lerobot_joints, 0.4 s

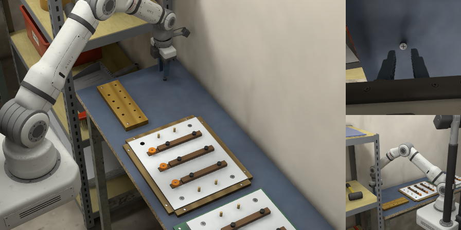R joints -19 49 82 0 49 24, 655 210 47, 0 0 -100, -8 -100 0, 26. Torso joints 544. Base. Camera -238 -1203 1344, 41 62 -67, 84 -55 0
{"j1.pos": -19.4, "j2.pos": 49.3, "j3.pos": 82.0, "j4.pos": 0.1, "j5.pos": 48.7, "j6.pos": 23.7, "grip.pos": 23, "t1.pos": 543.8, "forward.pos": 0.0, "left.pos": 0.0, "turn_left.pos": 0.0}

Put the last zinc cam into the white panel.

{"j1.pos": -19.2, "j2.pos": 51.3, "j3.pos": 81.0, "j4.pos": 0.1, "j5.pos": 47.7, "j6.pos": 23.5, "grip.pos": 23, "t1.pos": 543.7, "forward.pos": 0.1, "left.pos": 0.0, "turn_left.pos": 0.0}
